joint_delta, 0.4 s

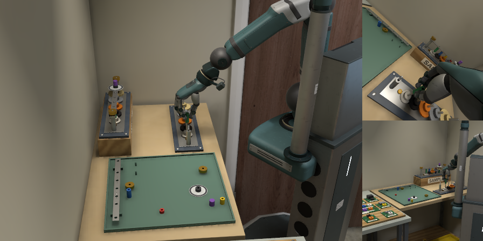R joints -51 -7 135 15 0, 308 325 897, 0 0 -100, 64 77 0, 6, tips 16 35 125, 24 55 125, 7 56 126. Torso joints 470. Base. Camera -689 1231 1641, 65 -57 -49, -66 -75 0

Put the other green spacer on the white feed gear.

R498540526434501494t500505499i499497499m500497498
